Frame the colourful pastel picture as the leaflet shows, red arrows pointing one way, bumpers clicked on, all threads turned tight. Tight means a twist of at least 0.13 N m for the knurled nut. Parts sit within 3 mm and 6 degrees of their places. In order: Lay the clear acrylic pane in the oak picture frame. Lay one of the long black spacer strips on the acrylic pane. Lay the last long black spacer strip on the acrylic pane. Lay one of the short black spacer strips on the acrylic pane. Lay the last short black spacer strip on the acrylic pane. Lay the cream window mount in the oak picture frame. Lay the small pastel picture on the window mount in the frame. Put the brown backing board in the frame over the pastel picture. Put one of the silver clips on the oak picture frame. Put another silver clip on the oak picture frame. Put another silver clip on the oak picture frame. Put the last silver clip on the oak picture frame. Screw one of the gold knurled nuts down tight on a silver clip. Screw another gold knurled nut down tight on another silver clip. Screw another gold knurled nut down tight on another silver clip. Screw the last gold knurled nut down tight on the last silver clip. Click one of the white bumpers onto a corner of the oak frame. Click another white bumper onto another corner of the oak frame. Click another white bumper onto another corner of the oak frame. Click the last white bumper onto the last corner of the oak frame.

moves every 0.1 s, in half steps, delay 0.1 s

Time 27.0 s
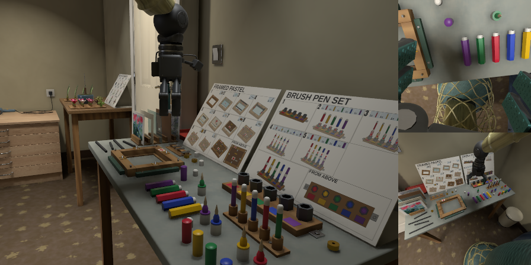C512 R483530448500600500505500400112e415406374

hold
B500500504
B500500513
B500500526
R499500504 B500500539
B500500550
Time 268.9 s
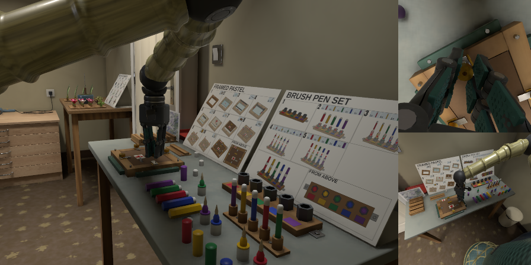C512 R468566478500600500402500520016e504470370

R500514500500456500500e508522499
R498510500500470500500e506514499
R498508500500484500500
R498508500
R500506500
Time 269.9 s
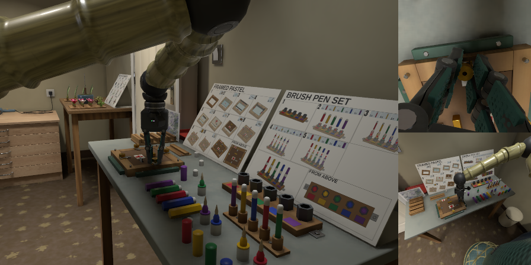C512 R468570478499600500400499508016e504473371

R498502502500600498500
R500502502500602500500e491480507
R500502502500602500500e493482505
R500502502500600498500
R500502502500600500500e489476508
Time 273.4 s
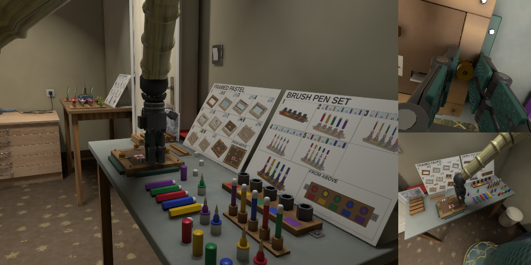C512 R468570478500600500560500420024e484438385

R500502500500392500500
R500502500500392500500e536546474
R500500500500396500500
R500500500500398500500e527542481
R498500500500398500500
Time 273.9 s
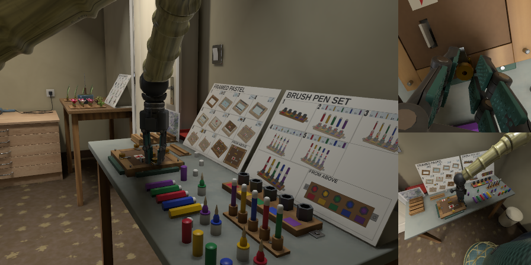C512 R468570478500600500600500509024e493450378

R500500500500398500500e522538486
R500500500500396500500
R500500500500398500500e520534487
R498500500500396500500
R498500500500398500500e517532489
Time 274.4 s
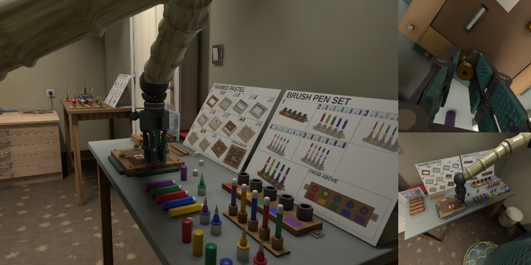C512 R468570478500600500547500588024e499460375

R500500502500398500500
R500500502500398500500e513530492
R500500500500398500500
R500500500500396500500e513528490
R498500500500396500500
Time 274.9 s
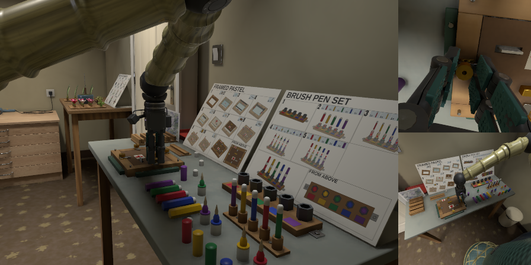C512 R468570478500600500452500588024e502468372

R498500500500396500500e511526494
R500500500500396500500
R500500500500398500500e509524493
R500500500500406500475
R498500500500442500500
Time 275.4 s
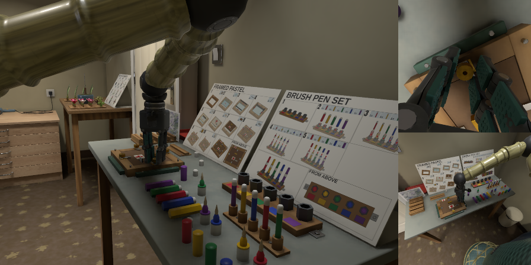C512 R468570478500600500401500510024e505474371

R498500500500480500500
hold
R498500500500508500500
R498500500500544500500e500498500
R498500500500582500500
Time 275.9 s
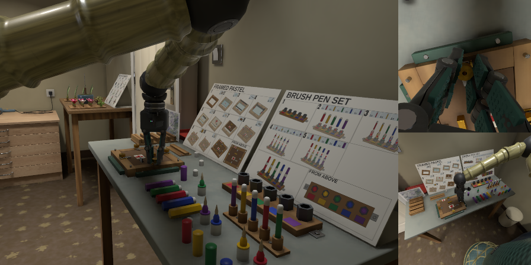C512 R468570478500600500401500516016e505474371

R498500500500598500500e493480505
R498500500500600500500
R500500500500600500500e492480503
R500500500500600500500
R500500500500600500500e491476506
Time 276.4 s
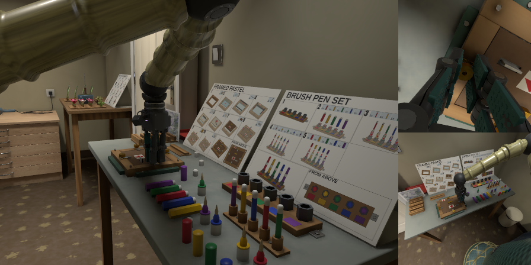C512 R468570478500600500456500590016e502467372

R500500500500600500500
R500500500500600500500e489476508
R500500500500600500500
R500500500500600500500e485472508
R498500500500600500500e485474510
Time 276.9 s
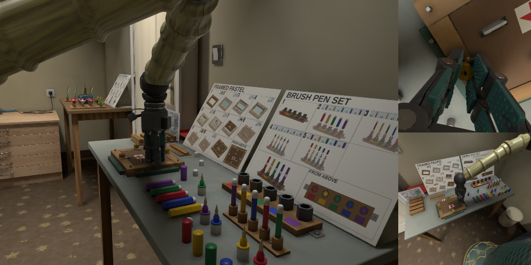C512 R468570478500600500548500588016e499460375

R498500500500602500500
R498500500500604500500e480466515
R498500500498604500500e482470515
R498500500500604500500
R498500500500606500500e475462518
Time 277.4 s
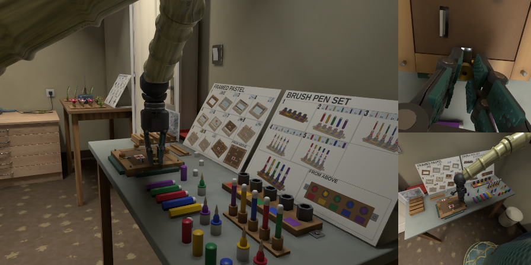C512 R468570478500600501600500507016e493450379

R498500500498606500500
R498500500498606500500e469460523
R498500500500608500500e467460523
R498500500500610500500e462456528
R498500500498608500500e458454531
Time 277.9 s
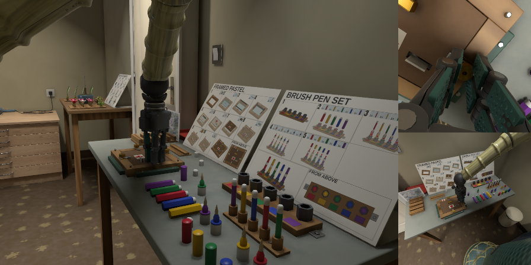C512 R468570478500600501557500418016e485439385

R498500500498610500500e453452536
R498500500498614500500e445448539
R498500500498614500500e438448544
R498500500498614498500e434450547
R498500500498580498500
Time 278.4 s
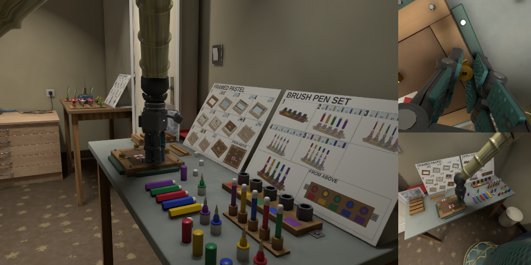C512 R468570478500600500454500411016e470425395

R498500500500532500500
R498500500500506500500
hold
R498500500500498500510
R498500500500498500508
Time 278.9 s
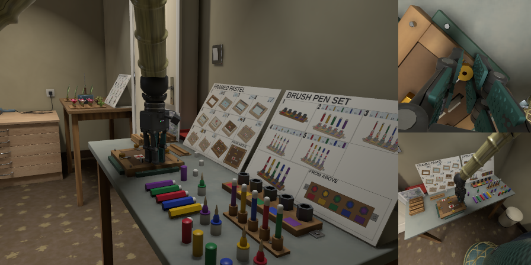C512 R468570478500600500441500419019e467424397

hold
hold
hold
R500500500500466500500
R500500500500418500500e549536466
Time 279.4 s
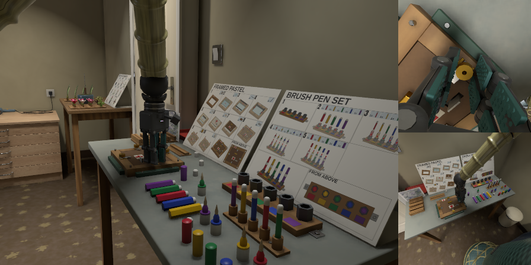C512 R468570478500600500451500413024e468425396

R500500500500394500500e564550457
R502500500500388500500
R500500502500388500500e555552463
R498500502500390500500e551554466
R500502500500392500500
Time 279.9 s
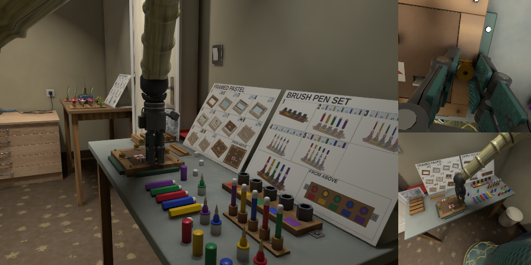C512 R468570479500600500551500414024e484439385

R500500498500392500500e538546474
R498500500500394500500
R500500500500396500500e531544479
R500500500500396500500
R500500500500396500500e525540482
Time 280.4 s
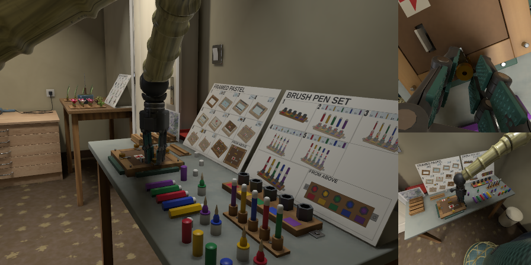C512 R468570478500600500600500498024e493450379

R498500500500398500500
R500502500500398500500e522536486
R500500502500398500500
R500500500500396500500e518534487
R498500500500396500500
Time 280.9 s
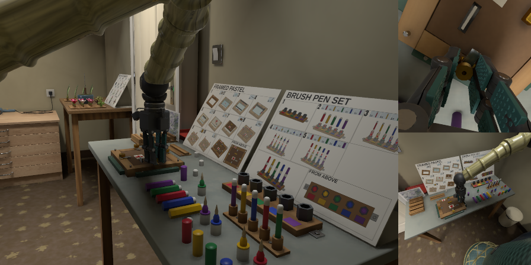C512 R468570478500600500556500583024e499460375

R500500500500398500500e516530487
R498500500500398500500
R498502500500398500500e515530490
R500500502500398500500
R500500500500396500500e511526492
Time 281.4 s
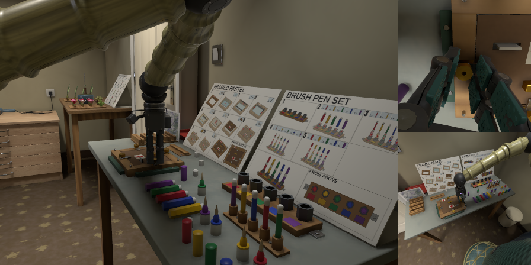C512 R468571478500600500462500593024e502467373

R498498500500396500500
R500500498500398500500e509526494
R500500500500398500500
R500500500500402500476e509524494
R498500500500436500500
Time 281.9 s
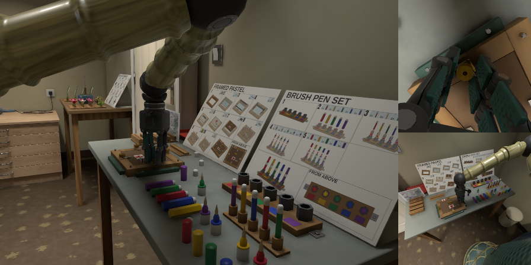C512 R468570478500600500402500520021e505474371

hold
hold
R500500500500504500500
R500500500500538500500
R500500500500580500500e494484503
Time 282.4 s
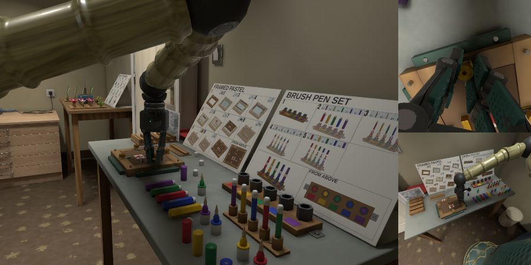C512 R468570478500600500403500522016e505473371

R500500500500596500500
R500500500500600500500e492480503
R500500500500600500500
R500500500500600500500e491478506
R500500500500600500500
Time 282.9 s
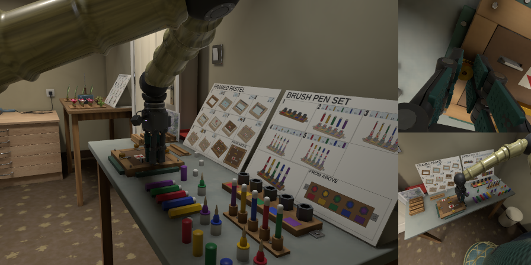C512 R468570478500600500462500592016e502468372

R500500500500600500500e489476508
R500500500500600500500
R500500500500600500500e487474508
R500500500500600500500
R500500500500602500500e485472510
